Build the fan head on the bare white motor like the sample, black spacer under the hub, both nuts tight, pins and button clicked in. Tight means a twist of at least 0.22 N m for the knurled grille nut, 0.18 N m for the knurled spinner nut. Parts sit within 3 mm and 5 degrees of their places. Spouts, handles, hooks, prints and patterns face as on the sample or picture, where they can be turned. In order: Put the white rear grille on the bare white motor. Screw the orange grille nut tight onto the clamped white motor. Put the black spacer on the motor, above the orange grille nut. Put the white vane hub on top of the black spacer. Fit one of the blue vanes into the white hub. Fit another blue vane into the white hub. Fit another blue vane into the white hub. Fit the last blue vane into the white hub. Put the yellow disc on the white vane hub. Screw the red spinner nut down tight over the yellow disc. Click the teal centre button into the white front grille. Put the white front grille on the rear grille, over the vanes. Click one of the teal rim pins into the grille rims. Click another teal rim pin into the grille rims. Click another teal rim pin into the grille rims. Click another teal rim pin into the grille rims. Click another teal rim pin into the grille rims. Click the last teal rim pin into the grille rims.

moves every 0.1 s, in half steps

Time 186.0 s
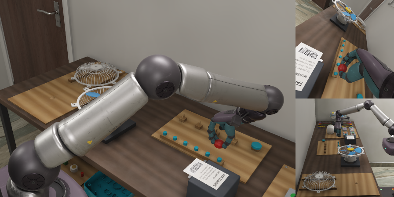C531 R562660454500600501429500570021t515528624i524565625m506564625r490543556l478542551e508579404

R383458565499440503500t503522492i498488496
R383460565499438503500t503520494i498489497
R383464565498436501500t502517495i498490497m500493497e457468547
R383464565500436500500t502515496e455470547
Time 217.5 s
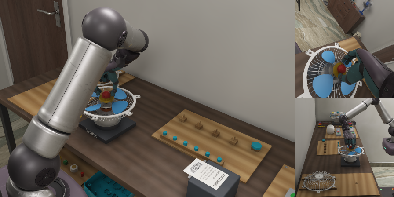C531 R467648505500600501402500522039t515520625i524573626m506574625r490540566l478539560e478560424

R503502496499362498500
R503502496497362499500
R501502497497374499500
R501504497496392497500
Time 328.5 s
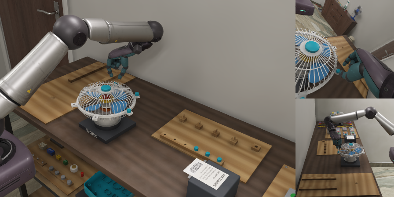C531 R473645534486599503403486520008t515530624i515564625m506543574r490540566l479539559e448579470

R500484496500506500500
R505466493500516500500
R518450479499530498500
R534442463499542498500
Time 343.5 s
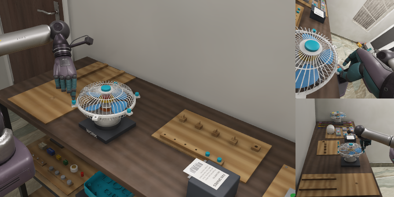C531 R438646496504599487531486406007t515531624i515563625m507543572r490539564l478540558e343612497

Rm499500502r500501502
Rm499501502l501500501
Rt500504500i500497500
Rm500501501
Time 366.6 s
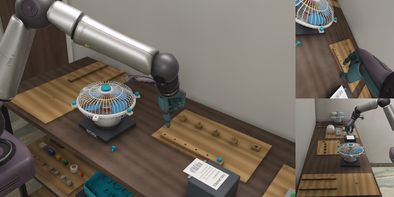C531 R522643455512598485517513598013t515527624i515567626m507543574r490540566l479539559e435557448

R502534499510432492500
R494536501510432492500
R486538503511432494500
R478540505512430493500
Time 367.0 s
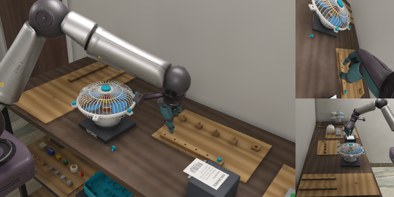C531 R522649456520598498473507596013t515527624i515567626m507543574r490540566l479539559e443562444

R469544506512430493500e535526490
R460546506514432492500e528522493
R448548508516432491500e522518495
R440546508518436490500e516512491
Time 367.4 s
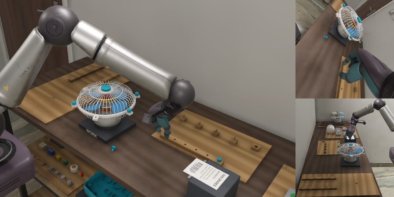C531 R516657458522596514438502579013t515527624i515567626m507543574r490540566l479539559e448565442

R440542508518444490500
R442536507517454493500
R444534506515460494500e503494448
R441534505515462494500e503490398
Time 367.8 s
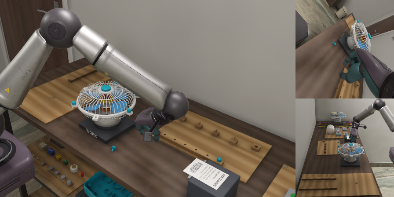C531 R507664460520593530418499557013t515527624i515567626m507543574r490540566l479539559e449566440

R439530506515466494500e501494360
R439528506516466491500e499506350
R434526509518466490500e500520347
R421532509522464490500e499540336
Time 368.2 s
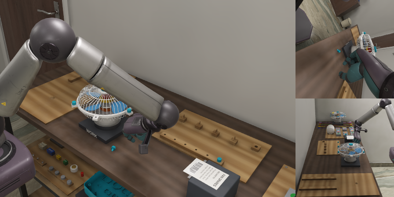C531 R497670461516590542408498540013t515527624i515567626m507543574r490540566l479539559e450566416

R408534512525464491500e499558332
R407532510526466490500e494570344
R415526508525472491500e491570368
R430520506520478491500e491562400
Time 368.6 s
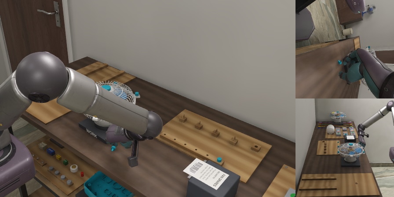C531 R482675463511582556402499521013t515527624i515567626m507543574r490540566l479539559e450576390

R447514507515484494500e493550429
R466508505e496532459
hold
hold
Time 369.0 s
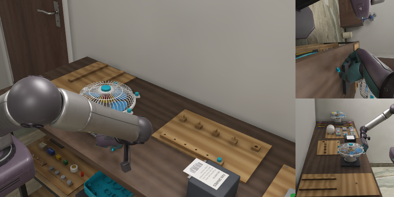C531 R475677464509578562401500514013t515527624i515567626m507543574r490540566l479539559e449582381

hold
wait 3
R496498502
hold
hold
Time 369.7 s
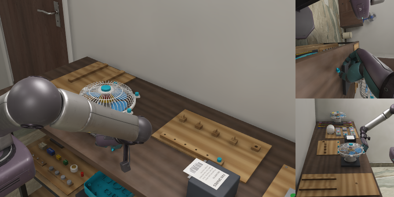C531 R475677464509578562401500514013t515527624i515567626m507543574r490540566l479539559e449582381

hold
R496502502
R499510510e510518492
R499520519e519540485
R501528527502502499500e524552482
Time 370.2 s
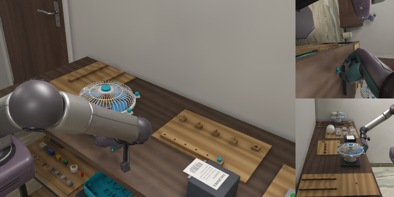C531 R474679465508578562401500514013t515527624i515567626m507543574r490540566l479539559e450585380

R501534531e527558483
R500532530e525552488
R501526527500502500500e521544493
hold
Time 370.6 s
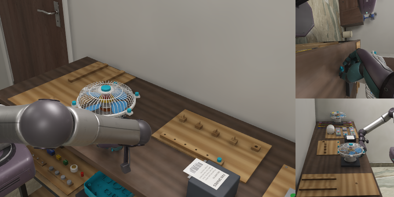C531 R475684470509577563401500515013t515527624i515567626m507543574r490540566l479539559e455594378

hold
hold
hold
Rt501506500i501495500
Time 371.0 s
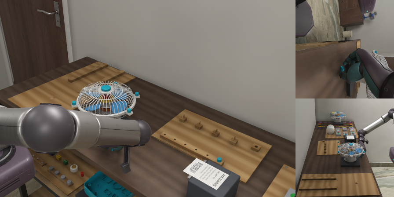C531 R475684471509577563401500515013t514527624i515566626m507543574r490540566l479539559e455595377

R499500503e501512493
Rt501506500i501494500
R501502502t500505500i500493500
Rt500504500i501493500
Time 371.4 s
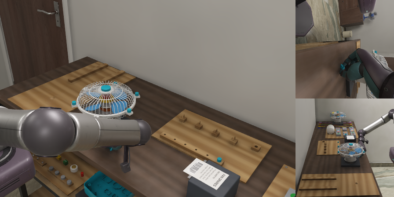C531 R475684471509578563401499515004t515534625i515562627m507543574r490540566l479539559e455596377

Rt500504500i501492499
Rt500501499i501494498
Rt501506498i502490497m500500499r500500499l500500499
R504498495500506500500t501510496i502486495m500500497r500500497l500500497
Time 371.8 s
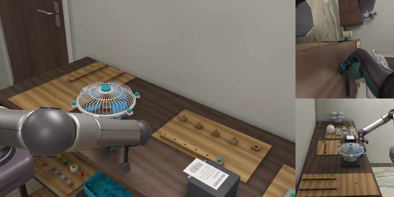C531 R475684471509577563401499515002t515535624i515560626m507543574r490540565l479539559e455596377

R508490489500514500500i502487496l501500497e483510473
R515484482499524498500t501510497m500500497r500500497e469508460
R522478481501534497500t501507498i501492497m500500497r500500497l501501497e461500458
R528480480499540498500t501505499i501495499m500500497
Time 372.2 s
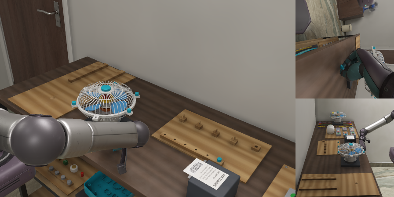C531 R478682468518577561404500529002t515534624i516558626m507543570r491540561l479539555e451597371

R532482483500546500500m500500497r500501498l500501499
R535488485500546500500m500501498
R537490489502548499500
R539492492502548499500
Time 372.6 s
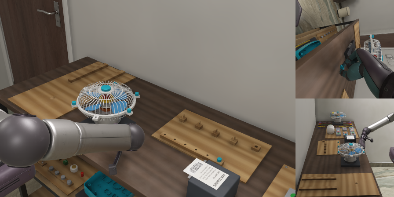C531 R484680466532578555414500550003t515534624i516559626m507544567r491541560l479540554e445594367

R540494494500548500500
R540496494500548500500
R541498496500548500500
R539500497500548500500
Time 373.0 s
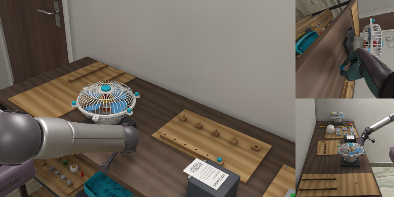C531 R493679465547578542434500575003t515534624i516559626m507544567r491541560l479540554e442592366

R540502498500548500500
R539506501499546498500
R539508501501544497500
R534508504501538497500
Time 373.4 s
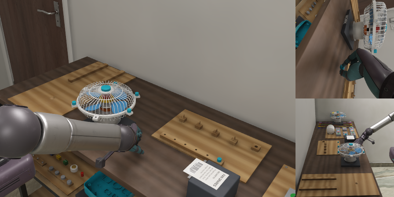C531 R500681464557577528455500590003t515534624i516559626m507544567r491541560l479540554e442590367

R527508503500532500500
R518506504500522500500
hold
R503502501
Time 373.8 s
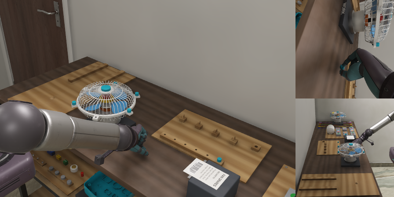C531 R503682464560577521467500594003t515534624i516559626m507544567r491541560l479540554e443589369

hold
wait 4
R499498503
hold
hold
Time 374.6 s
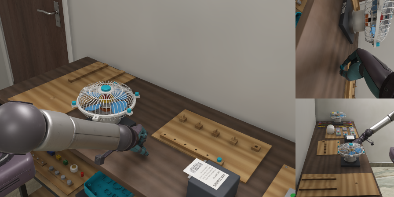C531 R503682465560577521467500594003t515534624i516559626m507544567r491541560l479540554e443589369

hold
hold
R498506501
R498512501
R498514501
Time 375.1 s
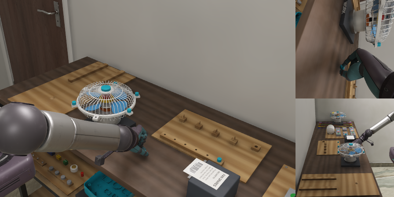C531 R503683465560577521467500594003t515534624i516559626m507544567r491541560l479540554e444590369

R497512499
hold
hold
hold
hold
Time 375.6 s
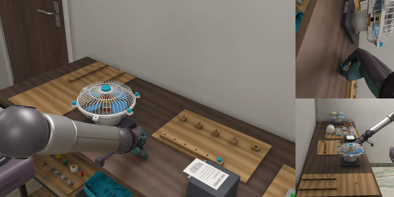C531 R503684465560577521467500594003t515534624i516559626m507544567r491541560l479540554e445591369

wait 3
R500502500
hold
Rt502507498i501494498
Ri501493498r499501500
Rt501509498i501492498m500500499r499501499l500501499
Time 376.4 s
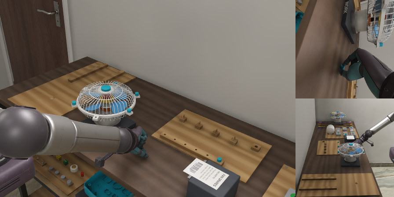C531 R503684465560577522467500594003t516534624i516559626m507544567r490541560l479540554e445591369

Rt501507498i501494498
Rt500502499i500498499r501500500l500499500
Rt500499500i500501500m500500501r501499501l500499501
Rt500496500i500503500
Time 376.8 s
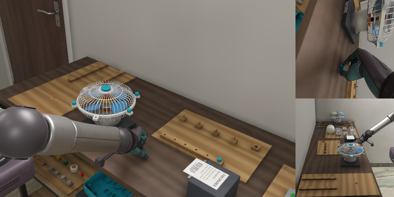C531 R503684465560577522467500594004t515533624i516559626m507544567r491541560l479540554e445591369

Rt500495500i499505500
Rt500492500i499510500m500499503r499500502l500500502
R498500501t500493500i499510499m500498504r499499503l501499503
Rt501494500i500508499m500499504
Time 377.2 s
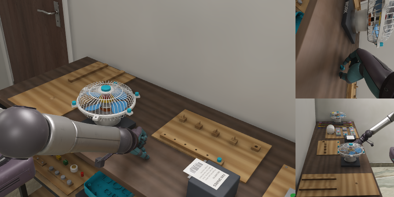C531 R503684465560577521467500594016t514525624i515569625m507543571r490540563l479539557e445591369

Rt501496500i500503499r500500502l500499502
Ri500498500m499500502r500500502l500500502
Rm499500502r500500502
Ri500497501r500500502
Rt501500500m500501501l500500501
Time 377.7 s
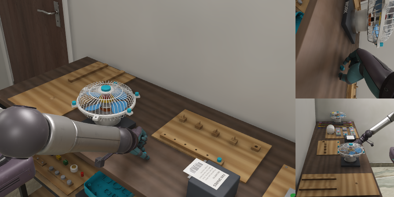C531 R503684465560577521467500594018t515523624i515568626m506543573r490540566l479539559e445591369

hold
Rt500501500i500497499
R500498500497502504500t501505500i501494499m500500499r500500498l501500499
R500496500497502511500m500500497r500500497l501500497
R501492502493502520500m500500497r500500497
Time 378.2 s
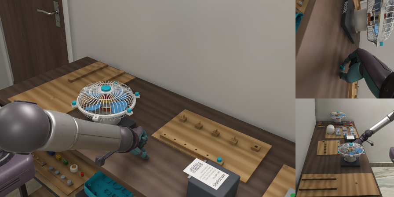C531 R503684464557580520467500595011t515527624i516563625m506543572r490540564l479539558e445589370

R504490503490502528500t500503499m500500497r500500497l500500498
R505486504487500535500t500499500i499504500m500500502r500500502l500500502
R506484503487500539500r500500502l500500502e520438585
R506482503486500542500r500500502e523448588
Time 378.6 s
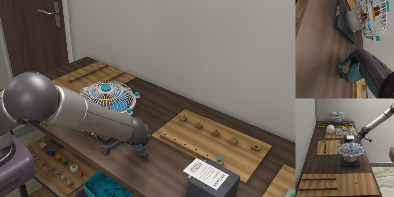C531 R504683465543589515467500595012t515527624i515565625m506543572r490540564l479539558e447580381

R506484503486500544500m500500502r500500502l500500501e526462584
R506486503484500545500e530480575
R506488503484500545500e533494568
R508488502484500545500
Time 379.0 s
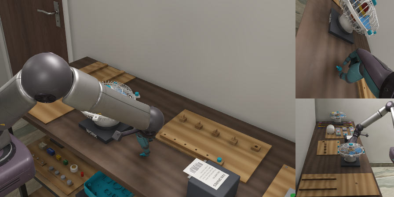C531 R504681465515599505467500595013t515526624i515566625m506543574r490540566l479539559e452576394

R507492501486500544500
R507494501486500544500
R505496502484500545500
R506498503484500545500
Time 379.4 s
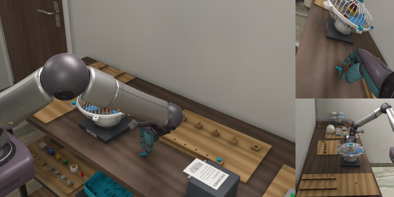C531 R505680465489599496467500595013t515526624i515566625m506543574r490540566l479539559e459579403

R506500503484500545500
R506502503486500544500
R505502502485500543500
R504502503486500542500
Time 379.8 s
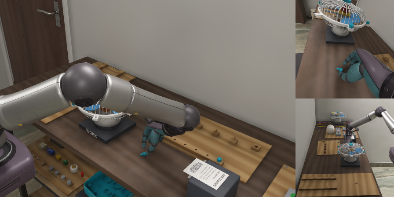C531 R505680465465593488468500595013t515526624i515566625m506543574r490540566l479539559e467588411

R504502503487500539500
R503502501489500534500
R503502501489500526500
R500500500494500517500
